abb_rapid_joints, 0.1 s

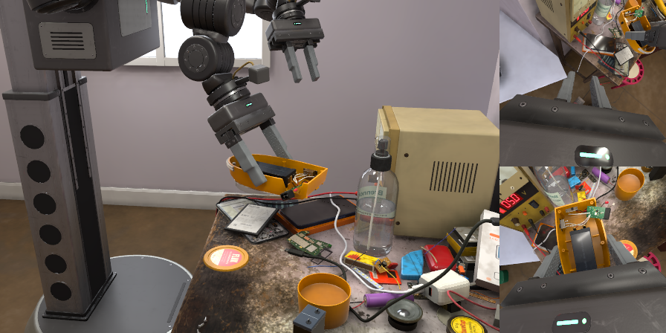R joints 109 -16 130 132 45 -44 12, 489 -419 120, 54 -26 -80, -43 -90 1, 83. L joints 79 -1 -64 91 -79 -26 -73, 537 -141 218, 29 -54 -79, -88 -47 0, 30. Torso joints 671. Camera 538 -1134 412, -11 92 -38, 99 12 0
T_ROB_R: MoveAbsJ [108.8,-16.4,129.8,131.5,44.5,-43.6,12.4], vmax, fine, tool0;
T_ROB_R: g_MoveTo 82.5;
T_ROB_L: MoveAbsJ [79.1,-0.7,-64.2,90.6,-79.4,-26.3,-72.9], vmax, fine, tool0;
T_ROB_L: g_MoveTo 29.8;
Set_torso [671.4];

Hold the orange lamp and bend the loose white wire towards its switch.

T_ROB_R: MoveAbsJ [111.7,-12.4,134.1,133.1,49.8,-44.8,-4.7], vmax, fine, tool0;
T_ROB_R: g_MoveTo 72.5;
T_ROB_L: MoveAbsJ [79.0,-0.7,-64.3,90.7,-79.2,-26.4,-72.9], vmax, fine, tool0;
Set_torso [672.8];
